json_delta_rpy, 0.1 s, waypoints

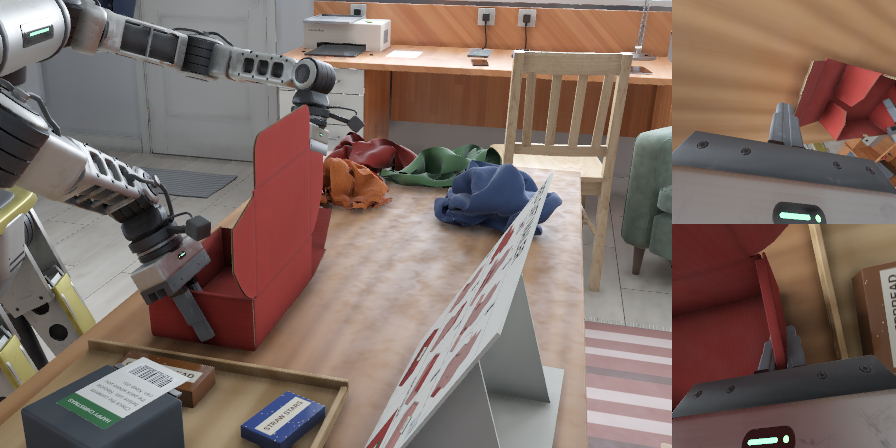R 386 -233 25, 47 -13 -87, -27 -96 -1, 9. L 491 151 93, -9 -34 -94, -24 -91 35, 0. Base. Camera 579 -1168 534, -2 93 -35, 100 2 1

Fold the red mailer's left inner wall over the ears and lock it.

{"right": {"position": {"x": -0.6, "y": -4.2, "z": -6.8}, "rotation": {"roll": -1.0, "pitch": -1.4, "yaw": 0.6}, "grip": 0.00}, "left": {"position": {"x": 10.1, "y": -4.8, "z": -15.0}, "rotation": {"roll": 0.1, "pitch": -0.1, "yaw": -0.6}}, "base": {"forward": -0.3, "left": 0.0, "turn_left": 0.0}}
